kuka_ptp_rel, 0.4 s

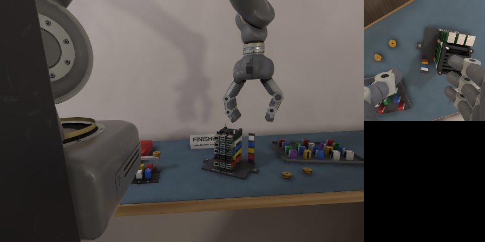R joints 46 25 1 105 -17 59 -127, 426 -379 182, 0 -1 -100, 41 91 -1, 76, tips 0 -51 176, 30 49 178, 0 49 178, -30 49 178. Torso joints 758. Base. Camera -194 -197 310, 97 5 -23, 5 -100 -4

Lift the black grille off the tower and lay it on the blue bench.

PTP_REL {A1 -5.72, A2 -0.53, A3 0.21, A4 7.33, A5 2.18, A6 -8.72, A7 14.15}
GRIP(77.1)
